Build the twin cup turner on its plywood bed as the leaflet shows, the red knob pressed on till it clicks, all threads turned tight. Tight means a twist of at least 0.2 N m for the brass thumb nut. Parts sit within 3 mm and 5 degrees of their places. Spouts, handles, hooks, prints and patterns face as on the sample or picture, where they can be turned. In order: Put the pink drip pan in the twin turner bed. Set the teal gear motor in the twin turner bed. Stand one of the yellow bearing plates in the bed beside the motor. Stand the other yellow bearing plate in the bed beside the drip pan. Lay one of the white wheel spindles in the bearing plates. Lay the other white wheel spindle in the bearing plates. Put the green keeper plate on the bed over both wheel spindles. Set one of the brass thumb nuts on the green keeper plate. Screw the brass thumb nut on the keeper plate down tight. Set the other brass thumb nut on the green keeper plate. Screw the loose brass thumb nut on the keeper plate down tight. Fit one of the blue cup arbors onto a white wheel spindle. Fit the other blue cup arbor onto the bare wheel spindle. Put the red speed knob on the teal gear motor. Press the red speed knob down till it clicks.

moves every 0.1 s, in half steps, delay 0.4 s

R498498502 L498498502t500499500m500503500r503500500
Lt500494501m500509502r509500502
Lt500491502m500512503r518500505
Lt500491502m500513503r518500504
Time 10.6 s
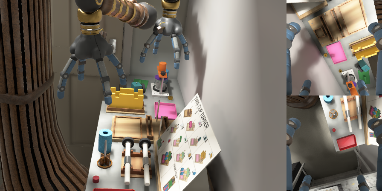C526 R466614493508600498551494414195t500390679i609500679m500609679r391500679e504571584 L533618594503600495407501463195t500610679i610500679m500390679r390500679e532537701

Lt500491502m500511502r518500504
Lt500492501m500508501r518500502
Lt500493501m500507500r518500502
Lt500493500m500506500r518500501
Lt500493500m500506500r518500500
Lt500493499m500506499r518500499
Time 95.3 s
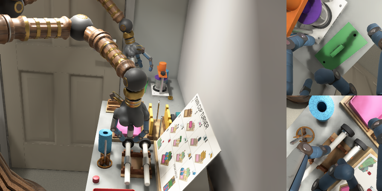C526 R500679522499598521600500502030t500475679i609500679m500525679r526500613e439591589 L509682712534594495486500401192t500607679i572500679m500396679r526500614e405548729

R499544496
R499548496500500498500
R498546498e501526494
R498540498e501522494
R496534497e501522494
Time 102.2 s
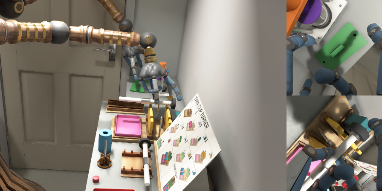C526 R529671592521589460502459409014t500483680i609500679m500516677r526500613e409605613 L509682712534594495486500401192t500607679i572500679m500396679r526500614e406548729

R496508497
R496508497500500498500
R496508497
R496508497
R498510498
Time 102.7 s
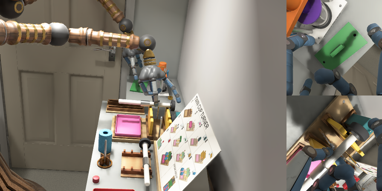C526 R529674592522589460502459409014t500483680i609500679m500516677r526500613e408607613 L509682711534594495486500401192t500607679i572500679m500396679r526500614e406548729

R498510498
R496508497
R496508499
R498508500
R498508498
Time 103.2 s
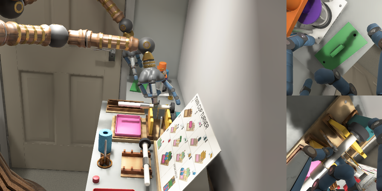C526 R529678592523589460501459409014t500483680i609500679m500516677r526500613e408610612 L509682711534594495486500401192t500607679i572500679m500396679r526500614e406548729

hold
hold
hold
Rt500490499m500507500
hold
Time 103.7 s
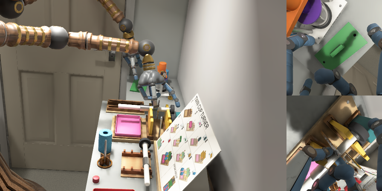C526 R529680592523589460501459409014t500483680i609500679m500516677r526500613e408611612 L509682711534594495486500401192t500607679i572500679m500396679r526500614e406548729

Rt500490499m500507500
Rt500492500m500507500
Rt500498501m500507501
Rt500501501m500504502
hold
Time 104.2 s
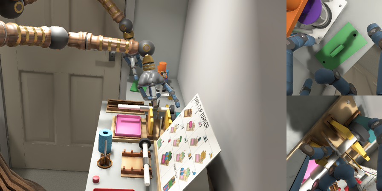C526 R529680592523589460501459409024t500476678i609500679m500520677r526500613e408611612 L509682711534594495486500401192t500607679i572500679m500396679r526500614e406548729

hold
Rm500499500
hold
hold
R498480498e506482499
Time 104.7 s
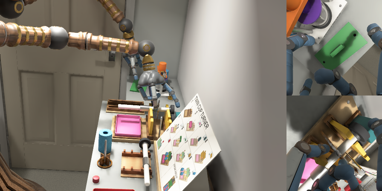C526 R529680592523589460501459409037t500472679i609500679m500528679r526500613e408611612 L509682711534594495486500401192t500607679i572500679m500396679r526500614e406548729

R496460497e510476502
R495446493e504476503
R494448485500496500500e499482504
R491450468498488500500e488482510
R486456449496480499500
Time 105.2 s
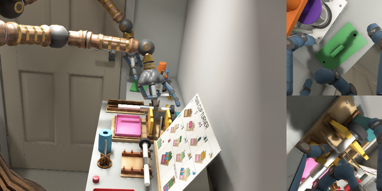C526 R529678592523589460501459409035t500472679i609500679m500528679r526500613e408610613 L509682711534594495486500401192t500607679i572500679m500396679r526500614e406548729

R482466436496474499500
R479478428494472497500
R478490422494468497500e471502514
R477496417492466499500e478498511
R477498415492466499500
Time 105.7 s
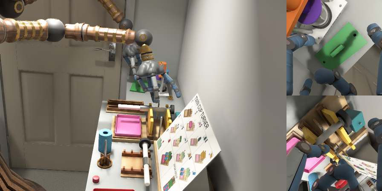C526 R527665584528588462512458410035t500472679i609500679m500527679r526500613e403604616 L509682711534594495486500401192t500607679i572500679m500396679r526500614e406548729

R477498415494466499500
R477498413492466499500
R479498416492464497500e505508497
R478504420494464497500e515506492
R480506424494466499500e522514487
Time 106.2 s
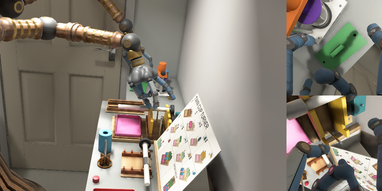C526 R522663563540586469538453421035t500472679i609500679m500527679r526500613e395604621 L509682711534594495486500401192t500607679i572500679m500396679r526500614e406548729

R481510430492466499500e523528483
R482514436492464499500e526534480
R485518443494464499500
R487520451494466499500
R489526458494466499500
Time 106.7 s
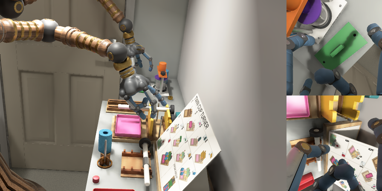C526 R517664541551583479561448441035t500472679i609500679m500527679r526500613e397606619 L509682711534594495486500401192t500607679i572500679m500396679r526500614e406548729

R488528462494464497500
R491532468494464497500
R493534470496464497500e528544464
R492532474496466499500
R494530477496470499500
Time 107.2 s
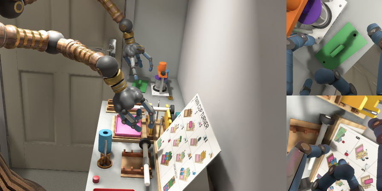C526 R514670528557582493576444468035t500472679i609500679m500527679r526500613e404617612 L509682711534594495486500401192t500607679i572500679m500396679r526500614e406548729

R495524483496476499500
R494516487498482498500
R495508491
hold
hold
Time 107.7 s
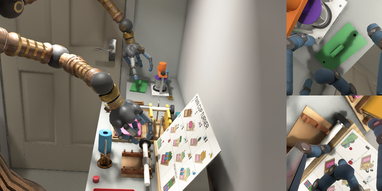C526 R512679522558581507581442496035t500472679i609500679m500527679r526500613e411630602 L509682711534594495486500401192t500607679i572500679m500396679r526500614e406548729

Rt500503500m500497500
hold
hold
Rm500499500
hold
hold
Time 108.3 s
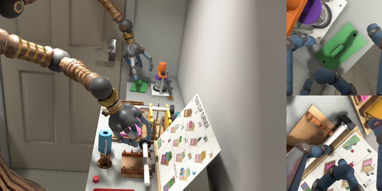C526 R512680521558581510581441501033t500474679i609500679m500526679r526500613e412633599 L509682712534594495486500401192t500607679i572500679m500396679r526500614e406548729

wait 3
R504514499
R510530500500498500500e501510494
R512542500e499512494
R512544502
R512542502
R510538500
R508532499
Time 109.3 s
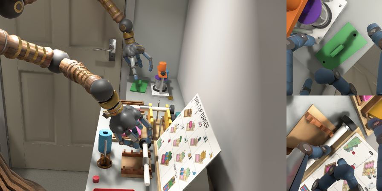C526 R513684521558581510581441501030t500475679i609500679m500525679r526500613e412634599 L509682711534594495486500401192t500607679i572500679m500396679r526500614e406548729

R506524501
R502514498
hold
hold
hold
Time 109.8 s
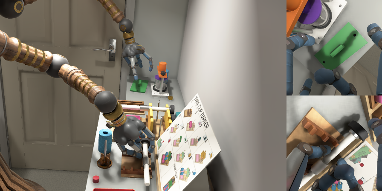C526 R517695522558581510581442502030t500475679i609500679m500525679r526500613e411639596 L509682711534594495486500401192t500607679i572500679m500396679r526500614e406548729

Rt500507500m500491498
Rm500489497
Rm500489497
Rm500488495
Rt500504499m500487494
Rt500506497
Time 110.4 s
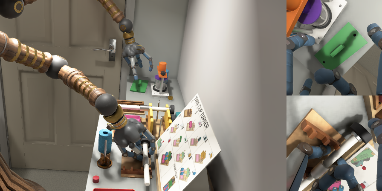C526 R517697522558581510581441502027t500477679i609500679m500523679r526500613e411640596 L509682711534594495486500401192t500607679i572500679m500396679r526500614e406548729

Rt500509496
Rt500512494
Rt500513493
Rt500514492
hold
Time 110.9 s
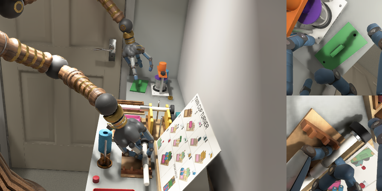C526 R517697522558581510581441502015t500480680i609500679m500515677r526500613e411640596 L509682711534594495486500401192t500607679i572500679m500396679r526500614e406548729

hold
R498478500e507484507
R500456500502502502500
R500444502505510507500
R501440504510516512500
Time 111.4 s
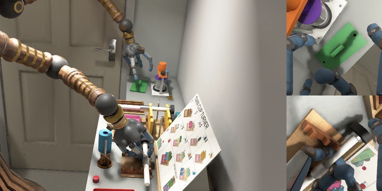C526 R517697522558581510581441502014t500483678i609500679m500517678r526500613e411640596 L509682711534594495486500401192t500607679i572500679m500396679r526500614e406548729

R503446509516520515500e537432510
R503454509518524517500e538428506
R503458509517524519500e536430502
R505458509517524519500e535432499
R503460509517526519500
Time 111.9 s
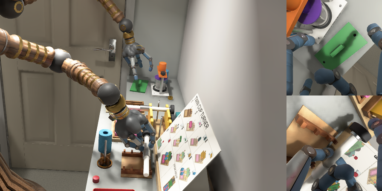C526 R517686523555583510584445494014t500484678i609500679m500518679r526500613e415631598 L509682712534594495486500401192t500607679i572500679m500396679r526500614e406548729

R502460511519526519500
R504464513520524517500
R506470515518524517500
R507474519517524519500
R506478523517524519500
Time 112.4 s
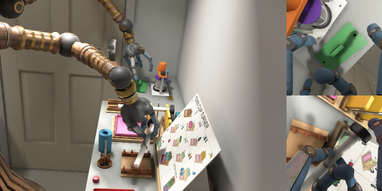C526 R518674526541590513586466463014t500484678i609500679m500518679r526500613e426609599 L509682711534594495486500401192t500607679i572500679m500396679r526500614e406548729

R506482525517524519500
R508486528519524519500e518458487
R509486530520524517500e519458485
R509488530520526517500
R507492532517526519500
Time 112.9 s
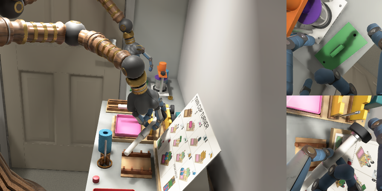C526 R520667532529594520578489439014t500484678i609500679m500518679r526500613e432597596 L509682711534594495486500401192t500607679i572500679m500396679r526500614e406548729

R509494534517524519500
R510496536520524517500
R510496536520524517500
R508496536518524517500
R508498536518524517500
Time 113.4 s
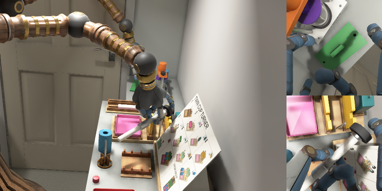C526 R522665541519594530562512423014t500485678i609500679m500518679r526500613e435588593 L509682711534594495486500401192t500607679i572500679m500396679r526500614e406548729

R510498538520524517500e518480477
R510500536520526517500e518480477
R509500534518524517500
R509502534518522515500
R507510532516522515500
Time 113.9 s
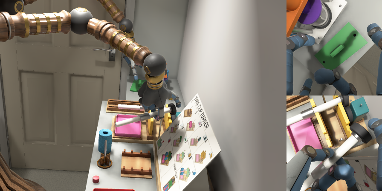C526 R526664552511590542539535415014t500485678i609500679m500519679r526500613e439583589 L509682711534594495486500401192t500607679i572500679m500396679r526500614e406548729

R506512527514520514500
R505522521511514510500
R502528512507510505500
R499518506
R498504500502502500500
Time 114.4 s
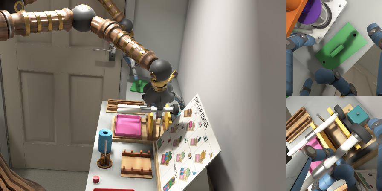C526 R529666563508584554511553416014t500485678i609500679m500519679r526500613e442580585 L509682711534594495486500401192t500607679i572500679m500396679r526500614e406548729

hold
hold
hold
hold
R496502497500500498500
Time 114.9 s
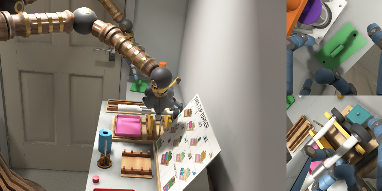C526 R530671567507581559501559419014t500485678i609500679m500519679r526500613e443582583 L509682711534594495486500401192t500607679i572500679m500396679r526500614e406548729

R496506497
R496510499500502498500
R498510500
R496508499500500498500
R496508497500500498500
R496508499500502498500e503506496
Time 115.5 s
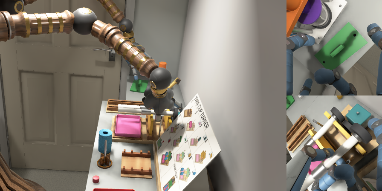C526 R530672567508581559501559419014t500485678i609500679m500519679r526500613e443582583 L509682711534594495486500401192t500607679i572500679m500396679r526500614e406548729

R496508499e503504496
R498508498e505506493
R498510498
R498508498
R496508497
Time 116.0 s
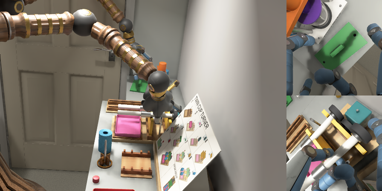C526 R529675567510580559501559419014t500485678i609500679m500519679r526500613e443584584 L509682711534594495486500401192t500607679i572500679m500396679r526500614e406548729

R496510497
R496510497
R498508498
R498506498
hold
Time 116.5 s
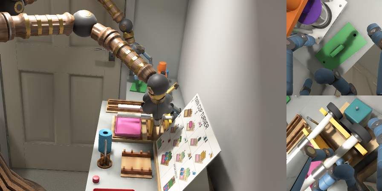C526 R529678567510580559501559419014t500485678i609500679m500519679r526500613e443585584 L509682711534594495486500401192t500607679i572500679m500396679r526500614e405548729

hold
Rt500490499m500507500
hold
Rt500490498m500507500
Rt500487501m500507500
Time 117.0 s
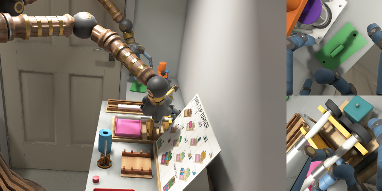C526 R529680567510580559501559419014t500485678i609500679m500519679r526500613e443586583 L509682711534594495486500401192t500607679i572500679m500396679r526500614e405548729

Rt500492502m500508500
hold
Rt500500502
hold
hold
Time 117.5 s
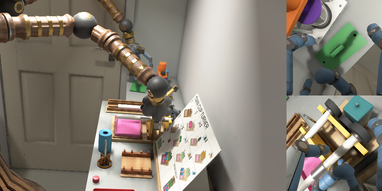C526 R529680567510580559501559419038t500470677i609500679m500527678r526500613e443587583 L509682711534594495486500401192t500607679i572500679m500396679r526500614e405548729

hold
R497480491
R496460485
R495450483
R491450478498498498500
R488442472499496496500e503468494
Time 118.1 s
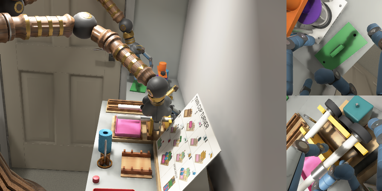C526 R529680567510580559501559419045t500468679i609500679m500532679r526500613e443587584 L509682711534594495486500401192t500607679i572500679m500396679r526500614e405548729

R484440463499492496500
R472442445495486491500
R461448429494482485500
R452462419493478481500e506492491
R447478413491474478500e511478480
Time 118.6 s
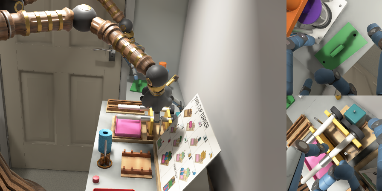C526 R528666561511581558504558419045t500468679i609500679m500532679r526500613e442579584 L509682712534594495486500401192t500607679i572500679m500396679r526500614e405548729

R446488408491472478500e517470468
R446492406491474478500e520466461
R446496408491474478500e521472459
R444498408491472478500e523486457
R444500408491472478500e524478449
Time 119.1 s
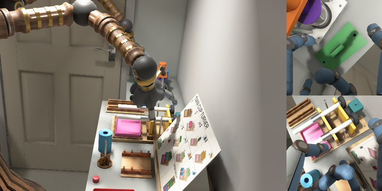C526 R516655540515582555530549418045t500468679i609500679m500532679r526500613e443573582 L509682711534594495486500401192t500607679i572500679m500396679r526500614e405548729

R446500408489474478500e525482445
R446502408489474478500e525496447
R444508408489474478500e525484435
R446512408491474478500e528490427
R446516408491474478500e529514430
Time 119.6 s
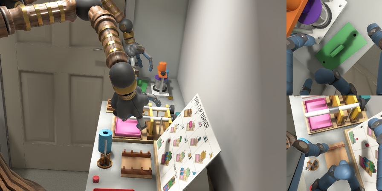C526 R500654513521583552562530427045t500468679i609500679m500532679r526500613e450563568 L509682711534594495486500401192t500607679i572500679m500396679r526500614e405548729

R449524415491476480500e525510429
R455528424491478482500e518492424
R465524442494482485500
R474520459496488489500
R485512479497494495500
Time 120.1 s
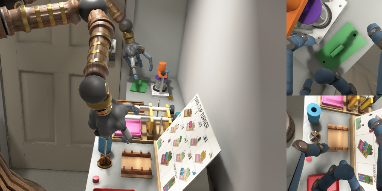C526 R487658490526582551581511442045t500468679i609500679m500532679r526500613e456562553 L509682711534594495486500401192t500607679i572500679m500396679r526500614e405548729

R495504493
hold
hold
B500499500
B499490499
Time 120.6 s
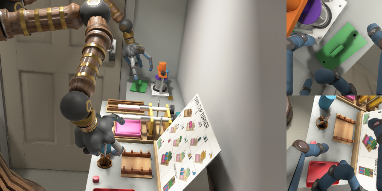C526 R481663479528582551588500452045t500468679i609500679m500532679r526500613e460564538 L509682711534594495486500401192t500607679i572500679m500396679r526500614e405549729

B497476499
B495466499
B495465498
B496474497
hold
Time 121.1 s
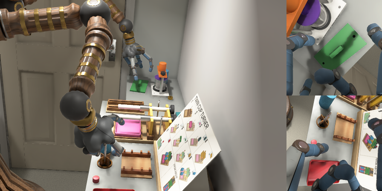C526 R480663475528582550588499452045t500468679i609500679m500532679r526500613e459564533 L509683708534594494486499401192t500607679i572500679m500396679r526500614e405548724

R500494516
hold
hold
hold
hold
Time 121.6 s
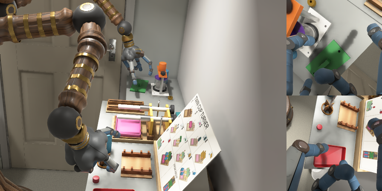C526 R477664459528581551587500451045t500468679i609500679m500532679r526500613e457564521 L508681692534594496485501401192t500607679i572500679m500396679r526500614e405548712

hold
hold
hold
hold
L499480506500500502500e493512509
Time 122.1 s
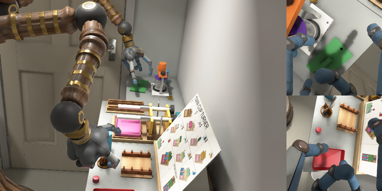C526 R478663462528582550587500451045t500468679i609500679m500532679r526500613e458564522 L508682694534594495485500401192t500607679i572500679m500396679r526500614e405548713

L500460512501500504500e479520521
L503456533503500509500e475538529
L507464550502498512500e481556530
L507496558502498514500e501570520
L508526554502498512500
